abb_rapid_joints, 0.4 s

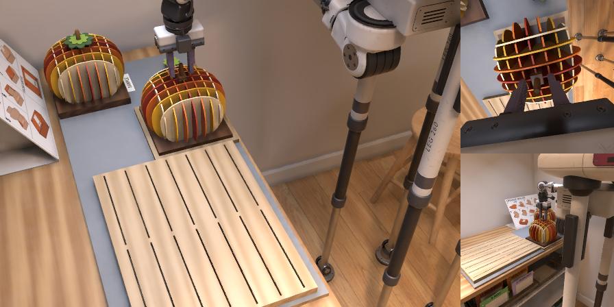R joints 88 103 -80 112 -75 94 -65, 627 -226 198, 0 -1 -100, -100 -1 0, 38. Torso joints 682. Base. Camera 926 901 1016, -26 -68 -69, -94 35 1
MoveAbsJ [87.9,102.8,-80.5,111.7,-75.0,94.0,-65.2], vmax, fine, tool0;
g_MoveTo 37.8;
Set_torso [681.5];
Set_base [0.0,0.0,0.0];

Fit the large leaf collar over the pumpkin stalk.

MoveAbsJ [90.3,104.1,-75.4,105.9,-72.4,99.8,-81.3], vmax, fine, tool0;
g_MoveTo 52.8;
